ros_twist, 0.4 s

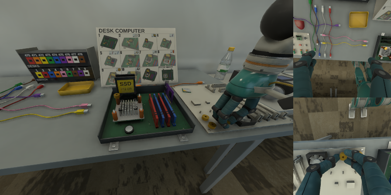R 360 -270 28, 1 -1 -100, 1 100 -1, 8, tips 0 -13 145, 12 12 146, -12 11 147. L 511 371 313, 0 1 -100, 0 -100 -1, 126, tips 0 75 145, 12 -74 147, -12 -74 147. Base. Head -8 33. Camera 196 -13 235, 83 -12 -54, -14 -99 0

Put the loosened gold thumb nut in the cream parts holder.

right_twist: {linear: {x: -0.001, y: 0.000, z: -0.014}, angular: {x: 0.00, y: 0.00, z: 0.00}}
right_gripper: {position: 0.000}
right_thumb: {thumb_x: 0.000, thumb_y: 0.000, thumb_z: 0.000}
right_index: {index_x: 0.000, index_y: -0.003, index_z: -0.001}
right_middle: {middle_x: 0.000, middle_y: 0.000, middle_z: 0.000}
left_twist: {linear: {x: 0.000, y: 0.000, z: 0.000}, angular: {x: 0.00, y: 0.00, z: 0.00}}
left_gripper: {position: 0.126}
left_thumb: {thumb_x: 0.000, thumb_y: 0.000, thumb_z: 0.000}
left_index: {index_x: 0.000, index_y: 0.000, index_z: 0.000}
left_middle: {middle_x: 0.000, middle_y: 0.000, middle_z: 0.000}
cmd_vel: {linear: {x: 0.000, y: 0.000}, angular: {z: 0.000}}
head: {pan: 0.00, tilt: 0.00}
